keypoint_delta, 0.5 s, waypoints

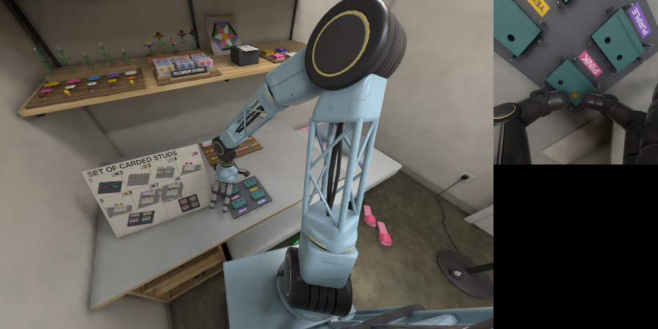R -91 685 478, -3 100 -8, -29 -9 -95, 15, tips 0 -21 158, 30 119 162, 0 17 160, -30 120 161. Base. Camera 1495, 0 72 69, 100 0 0

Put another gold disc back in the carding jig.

R501478506499499496502500504t500501500i500505495m500500500r500502497 B500500500
